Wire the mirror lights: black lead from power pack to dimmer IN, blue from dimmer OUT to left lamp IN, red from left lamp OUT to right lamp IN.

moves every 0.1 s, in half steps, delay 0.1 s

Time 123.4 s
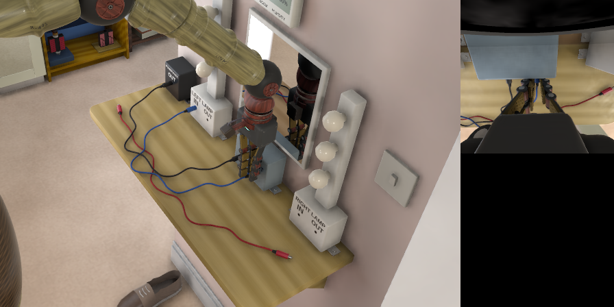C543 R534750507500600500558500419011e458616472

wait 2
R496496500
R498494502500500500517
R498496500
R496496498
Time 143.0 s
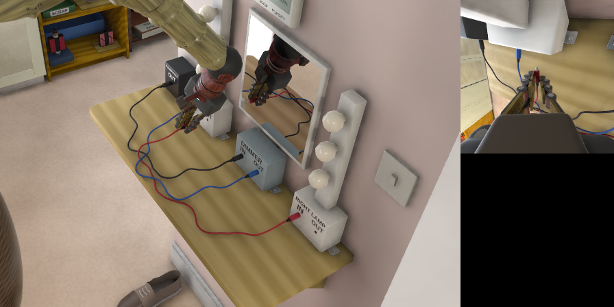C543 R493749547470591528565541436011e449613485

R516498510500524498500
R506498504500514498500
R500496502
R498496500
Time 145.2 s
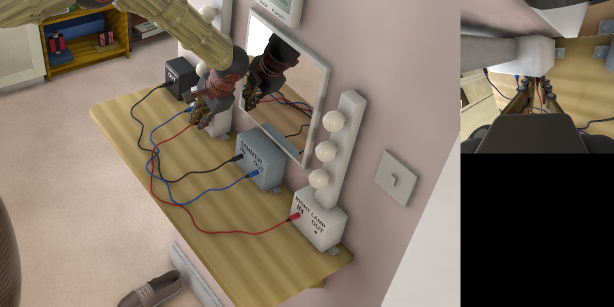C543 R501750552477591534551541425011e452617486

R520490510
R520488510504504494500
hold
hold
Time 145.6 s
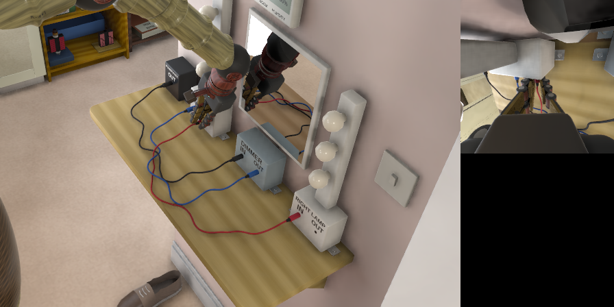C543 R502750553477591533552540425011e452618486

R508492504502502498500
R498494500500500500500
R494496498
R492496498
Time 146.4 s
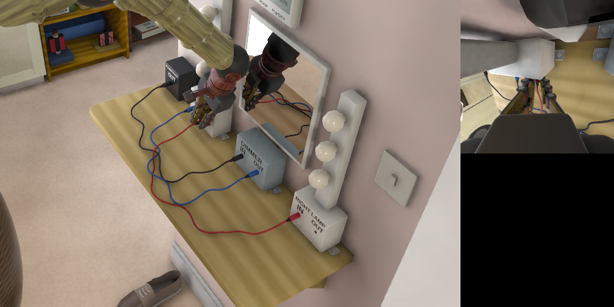C543 R502750553477591534552540424011e451616486

R498494500
R500494500500500500516
hold
R498496500
hold
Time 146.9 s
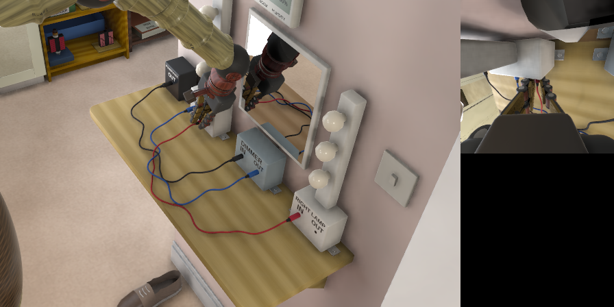C543 R502750553477591533552540424011e452617486

R496496500
hold
R496494498
R494486492
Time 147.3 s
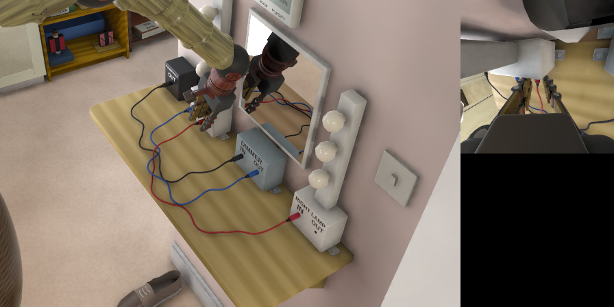C543 R502750553477591533552540424028e451617486

R492474482
R485456466498500498500
R479442448496500496540
R473434431488500492540
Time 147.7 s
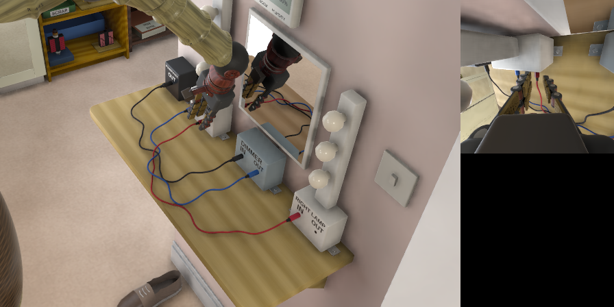C543 R501747550478592533552540424027e450611483

R466432419478500488540
R462436413474500485540
R460442411474500483540
R464450419472500483540
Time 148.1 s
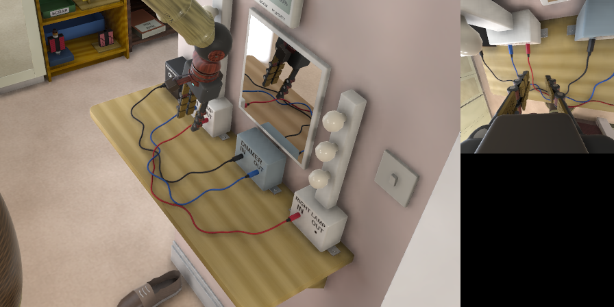C543 R494732533486597522554526420041e439592476

R471456431472500485540
R479470450478500488540
R487482470484500492533
R492492486490500496500
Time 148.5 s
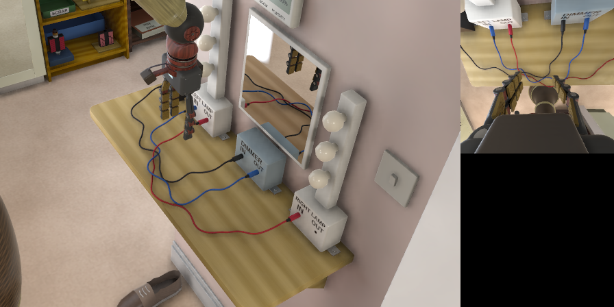C543 R488723518498600505556505417076e428580472

hold
hold
R498498496
hold
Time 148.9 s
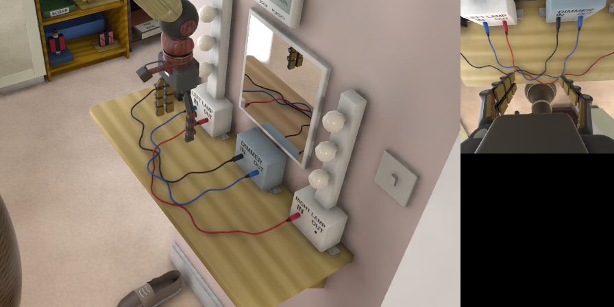C543 R488722516500600501556501417100e427579472

hold
hold
R498498498
hold
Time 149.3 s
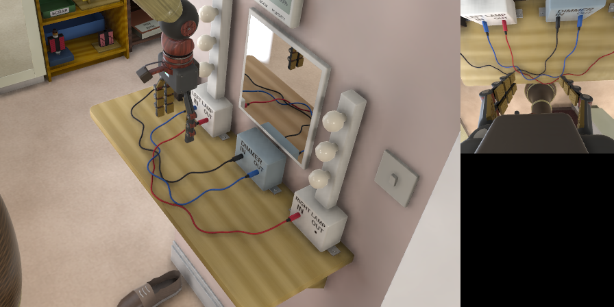C543 R488722516500600500556501417100e427579472

R498496498
hold
hold
hold
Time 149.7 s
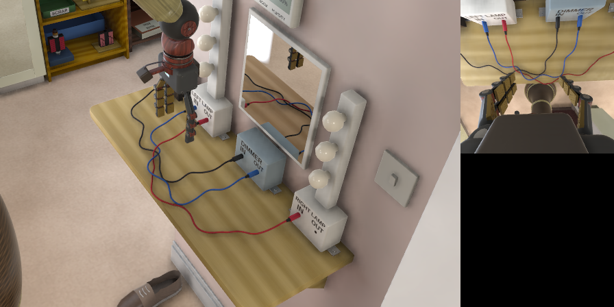C543 R488722516500600500556501417100e427579472

hold
hold
hold
hold
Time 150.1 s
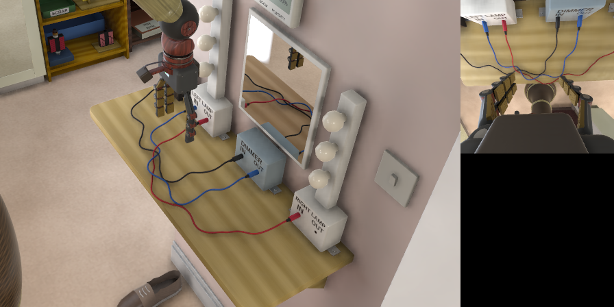C543 R488722516500600500556501417100e427579472

done
